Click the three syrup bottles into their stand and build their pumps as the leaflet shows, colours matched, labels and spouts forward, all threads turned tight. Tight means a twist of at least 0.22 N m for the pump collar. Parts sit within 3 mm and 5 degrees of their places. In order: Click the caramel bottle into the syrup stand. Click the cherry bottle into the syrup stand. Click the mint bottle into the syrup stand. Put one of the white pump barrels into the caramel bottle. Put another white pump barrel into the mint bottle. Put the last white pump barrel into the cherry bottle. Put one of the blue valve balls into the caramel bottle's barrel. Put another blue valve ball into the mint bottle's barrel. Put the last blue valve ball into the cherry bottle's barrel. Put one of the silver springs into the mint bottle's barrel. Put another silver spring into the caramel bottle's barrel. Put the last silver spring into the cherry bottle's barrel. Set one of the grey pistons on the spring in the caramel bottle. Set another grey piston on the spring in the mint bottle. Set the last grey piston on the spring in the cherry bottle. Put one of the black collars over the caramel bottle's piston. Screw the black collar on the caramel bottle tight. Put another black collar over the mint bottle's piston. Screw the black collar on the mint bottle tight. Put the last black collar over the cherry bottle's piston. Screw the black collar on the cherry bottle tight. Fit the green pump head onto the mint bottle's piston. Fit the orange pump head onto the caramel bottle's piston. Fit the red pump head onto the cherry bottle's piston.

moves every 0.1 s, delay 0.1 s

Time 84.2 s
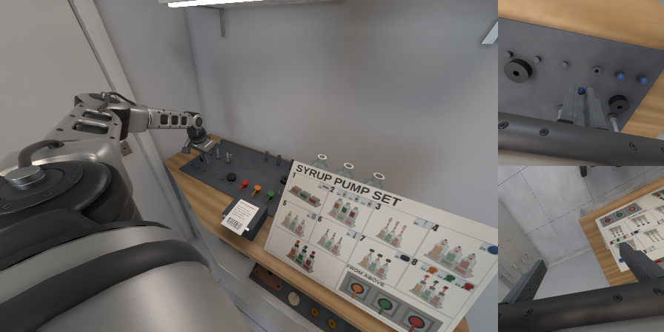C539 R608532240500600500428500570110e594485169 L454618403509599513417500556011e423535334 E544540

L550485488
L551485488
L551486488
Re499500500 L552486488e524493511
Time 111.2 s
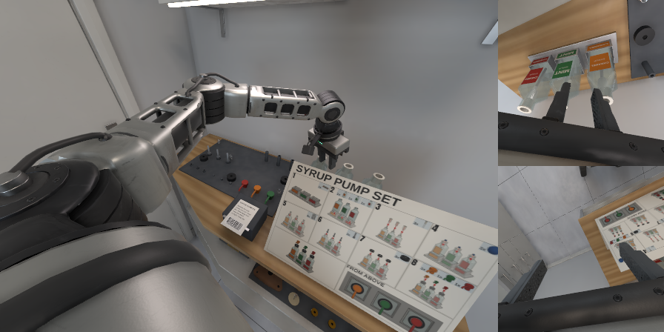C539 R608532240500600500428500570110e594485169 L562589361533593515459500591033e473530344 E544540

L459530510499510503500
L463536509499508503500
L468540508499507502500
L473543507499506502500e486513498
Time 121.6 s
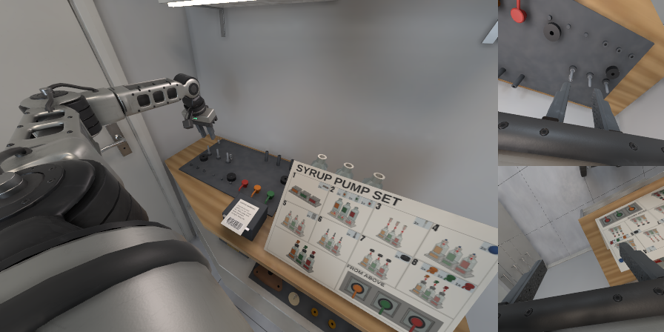C539 R608531239500600500428500570110e594485169 L458586402511596527407500537032e412532326 E544540

B500500493
B500500486
B500500478
L501499501 B500500470
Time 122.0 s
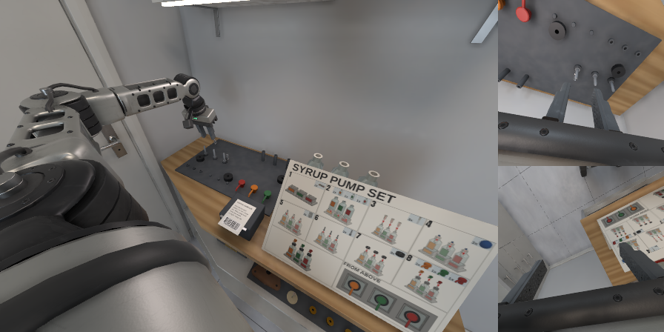C539 R608531239500600500428500570110e594485170 L458586402511596527407500537032e411532326 E544540

R500500499 B500500463
L501500500 B500500457
B500500451
B500500445
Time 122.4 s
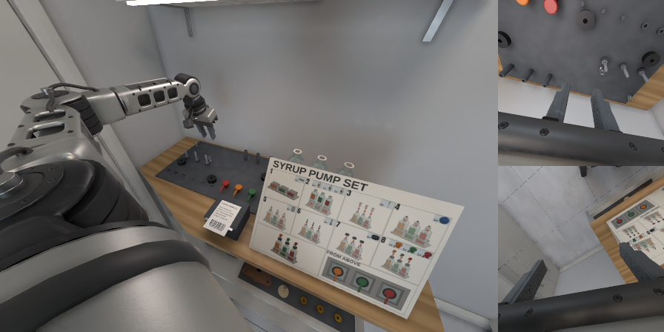C539 R608531239500600500428500570110e595485171 L458586402511596527407500537032e411532325 E544540

L501500500 B500500439
B500500435
R501500499 B500500431
B500500427
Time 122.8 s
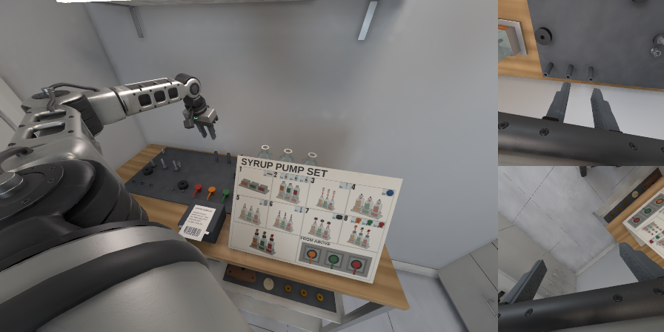C539 R608531239500600500428500570110e595485172 L459586402511596527407500537032e410532324 E544540

B500500423
B500500421
B500500420
B500500419
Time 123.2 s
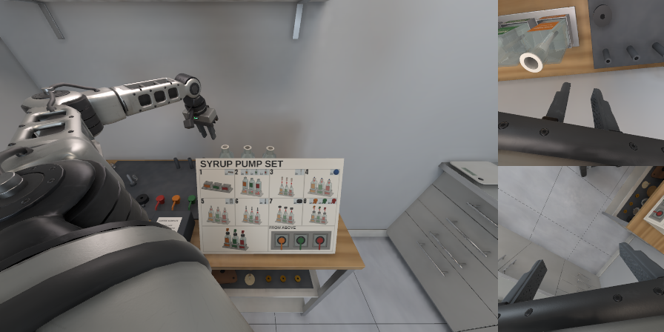C539 R608531239500600500428500570110e594485169 L459586402511596527407500537032e413532327 E544540

L501500500 B500500419
B500500420
L500500500 B500500421
B500500422
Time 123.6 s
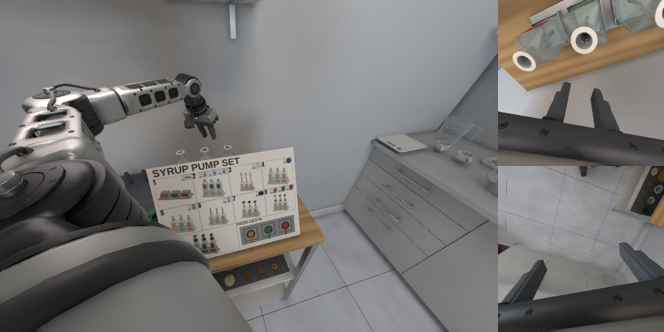C539 R608531239500600500428500570110e594485169 L459586402511596527407500537032e413532327 E544540

B500500425
B500500428
B500500432
B500500437
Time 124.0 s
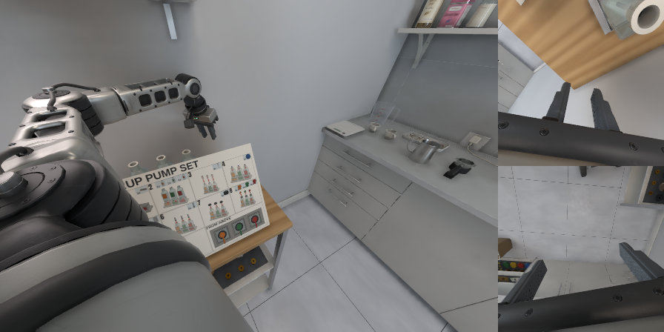C539 R608531239500600500428500570110e595485172 L459586402511596527407500537032e410532325 E544540

L499500500 B500500442
B500500448
B500500454
R499500501 L499500500 B500500460
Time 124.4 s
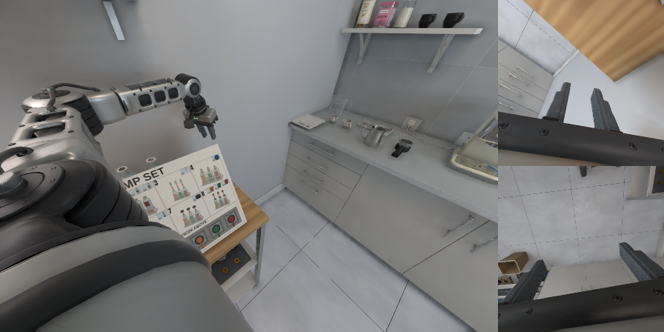C539 R608531239500600500428500570110e594485169 L458586402511596527407500537032e413532327 E544540

B500500467
B500500474
L499500500 B500500481
B500500489
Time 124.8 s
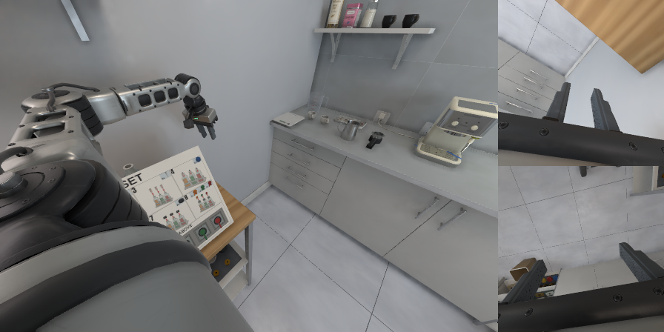C539 R608531239500600500428500570110e594485169 L458586402511596527407500537032e413532327 E544540

R500500501 L499500499 B499500496
B494500499
L499500500 B485500500
B474500500
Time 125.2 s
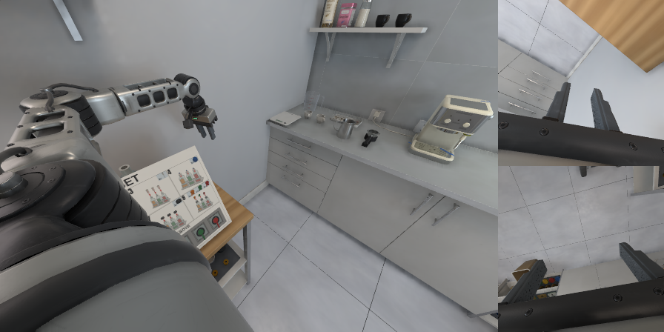C540 R608532240500600500428500570110e593485169 L458586402511596527407500537032e412532326 E544540

B464500500
B456500500
B449500499
B443500499
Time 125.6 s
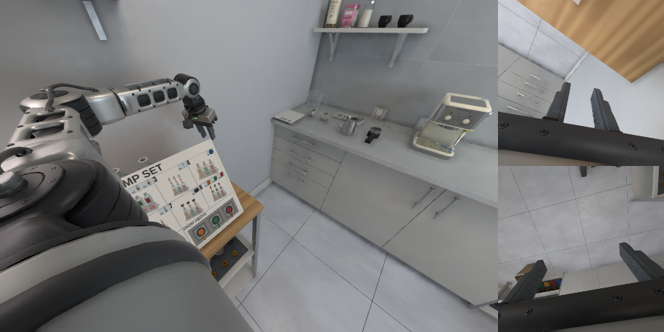C540 R608531240500600500428500570110e596485171 L458586402511596527407500537032e414532328 E544540

B438500499
B435500500
B434500500
B435500499
